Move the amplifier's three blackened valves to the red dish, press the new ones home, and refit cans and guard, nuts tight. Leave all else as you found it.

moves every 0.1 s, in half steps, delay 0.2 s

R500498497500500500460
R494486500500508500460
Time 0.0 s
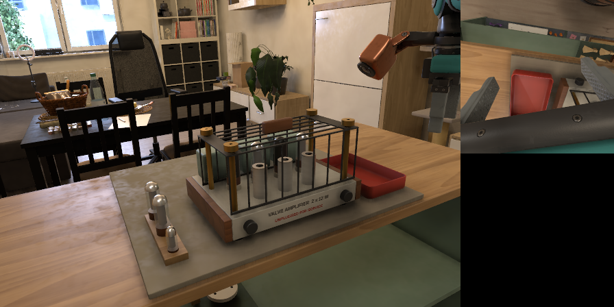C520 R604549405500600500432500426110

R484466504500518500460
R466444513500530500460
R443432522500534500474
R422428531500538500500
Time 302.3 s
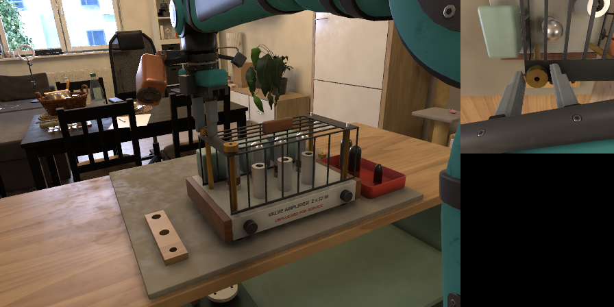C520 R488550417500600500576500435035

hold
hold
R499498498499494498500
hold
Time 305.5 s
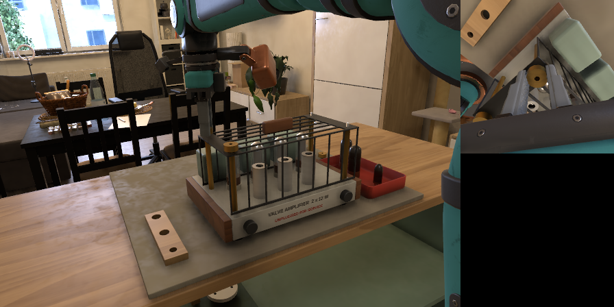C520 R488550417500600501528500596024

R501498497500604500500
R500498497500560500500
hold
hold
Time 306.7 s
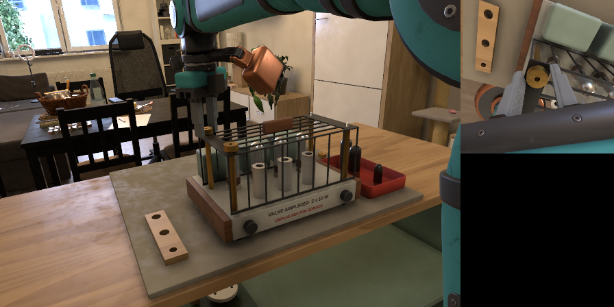C520 R488550417500600500537500593034

R499498496500348500500
R500496496502348500500
R499496496502350500500
R501496498502350501500
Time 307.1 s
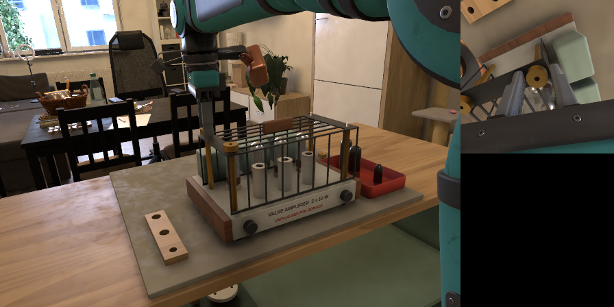C520 R488550417500600499455501590034

R500498497502350501500
R500498497501350502500
R501498497501348502500
R501496498500348500500
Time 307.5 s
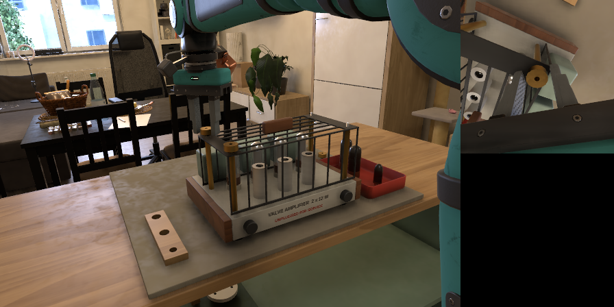C520 R488550417500600500404500527034

R502496498500348500500
R500496498500350500500
R499498497499350502500
R499498497499350502500
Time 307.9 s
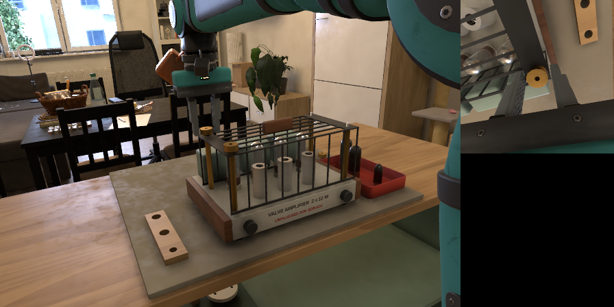C520 R488550417501600500415500447034

R500498497499350501500
R501498497500348500500
R501496497500348500500
R502496498500348500500
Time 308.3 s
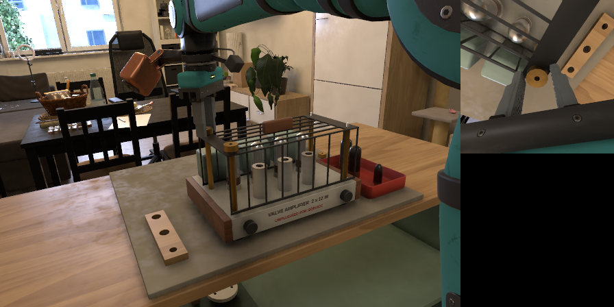C520 R488550417500600500482500402034

R500496498500350500500
R500498498498350500500
R499498497498350499500
R500498497498356499500
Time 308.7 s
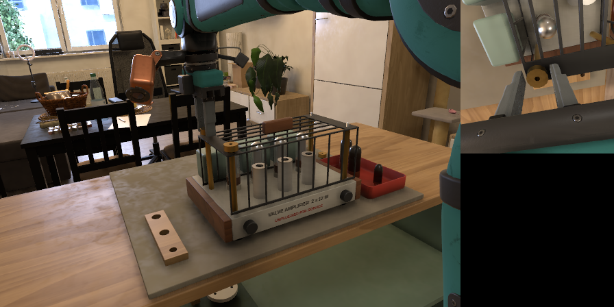C520 R488550417500600500561500421034

R500498497500396500500
R500496496500440500500
hold
hold
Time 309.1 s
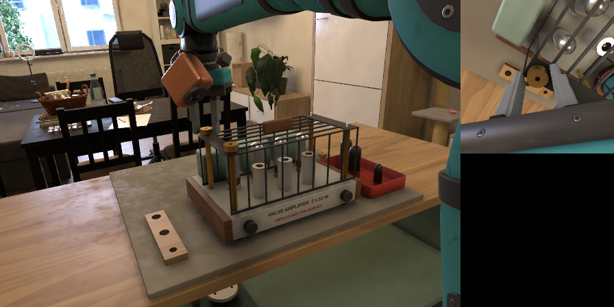C520 R488550417500600500596500474034

hold
R501498498
hold
R501498498500526500478
R500498498500570500500
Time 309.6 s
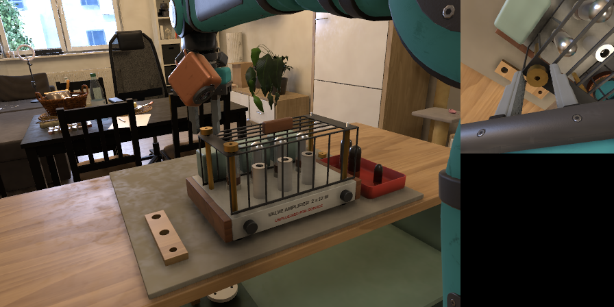C520 R488550417500600500597500477034

R499498498500612500500
R501498497500638500500
R501498497500648500500
R500498497500650500500
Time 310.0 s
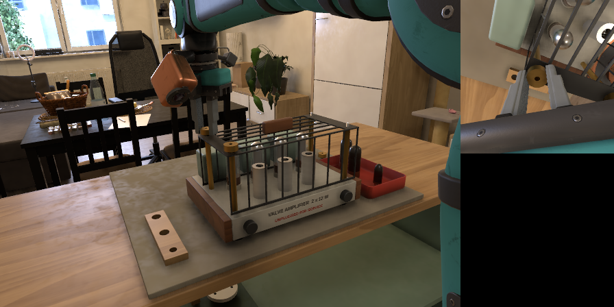C520 R488550417500600500575500434024

R500498497500650500500
R501498498500650500500
R500498498500652500500
R500498496500652500500
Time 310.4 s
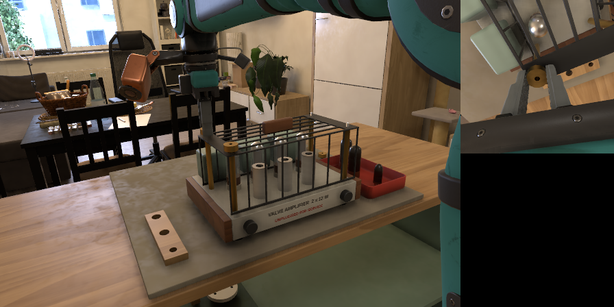C520 R488550417500600500502500400024

R500498498500652500500
R501498497500650500500
R501498497500650500500
R500498497500652500500
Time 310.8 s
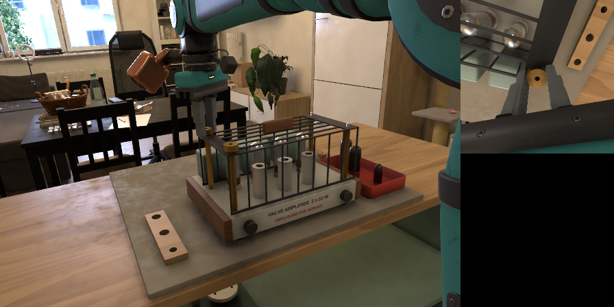C520 R488550417500600500427500431024

R499498497500652500500
R501498498500652500500
R501498496500650500500
R500498496500650500500
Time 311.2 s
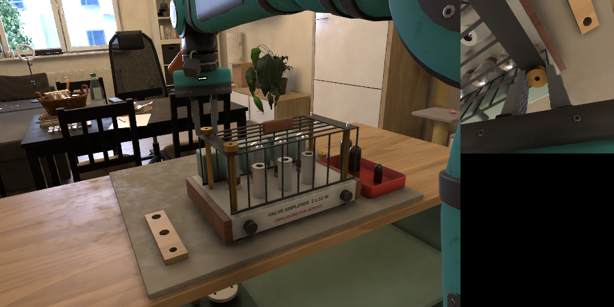C520 R488551417500600500400500508024

R499498498500650500500
R501498497500652500500
R500498497500652500500
R500498497500652500500
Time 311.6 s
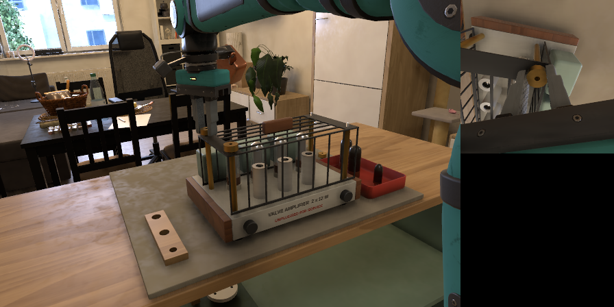C520 R488551417500600500439500579024

R499498497500650500500
R500498498500650500500
R500498498500650500500
R500498498500652500500
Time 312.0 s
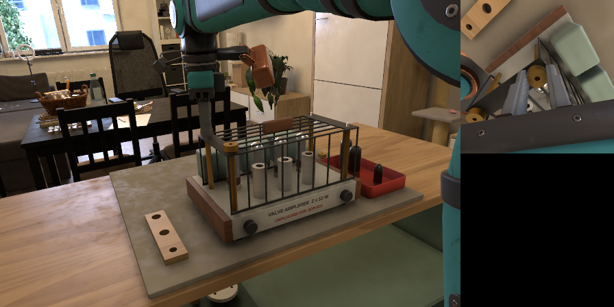C520 R488551417500600501518499598024

R501498497500626500500
R501498497500582500500
hold
hold
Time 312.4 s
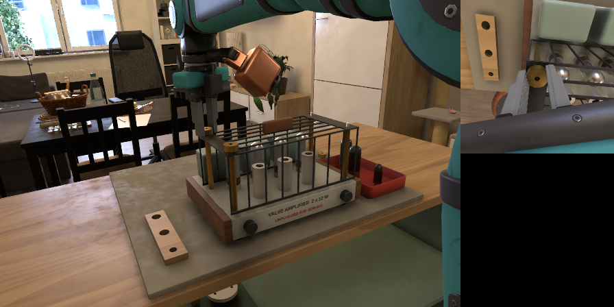C520 R488551417500600500578500562024

R500498497500504500500
hold
hold
R500498497500454500510
R500498497500408500500
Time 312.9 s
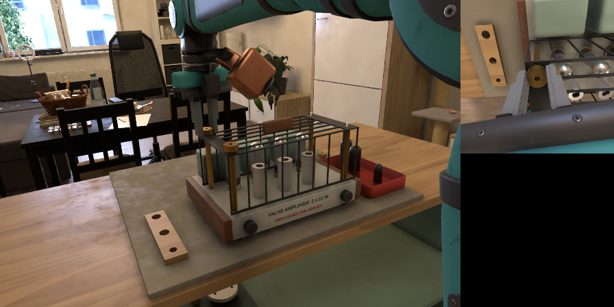C520 R488551417500600500582500557024

R500498497500368500500
R500496497500354500500
R501496497500350500500
R501496497500350500500
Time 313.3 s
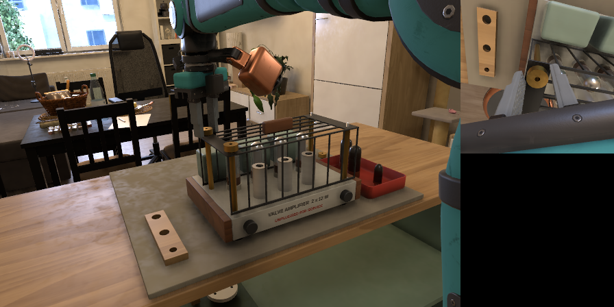C520 R488551417500600500546500589034

R501498496500348500500
R500498496502348500500
R501498496502348500500
R499496497502350501500
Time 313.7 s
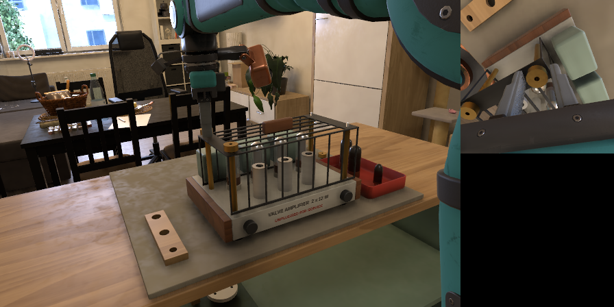C520 R488551417500600499465501594034

R500496497500350500500
R500496497500350500500
R501498497501348502500
R501498498501348502500
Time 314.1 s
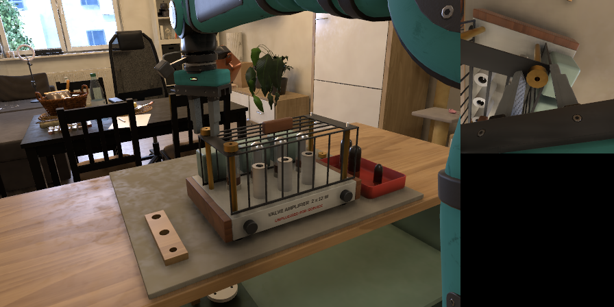C520 R488551417500600500407501537034

R500498498500348502500
R500496498500350500500
R501496498500350500500
R500496496500350500500
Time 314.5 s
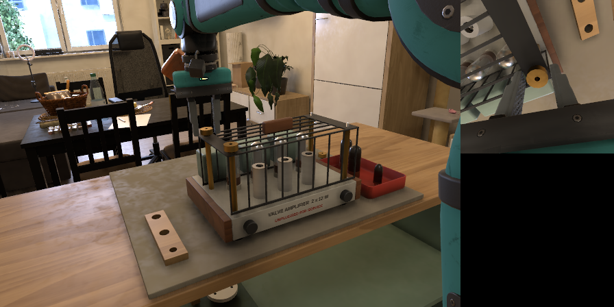C520 R488551417500600500410500456034

R500498497499350501500
R501498497498348501500
R501498497498348501500
R502496498500348500500
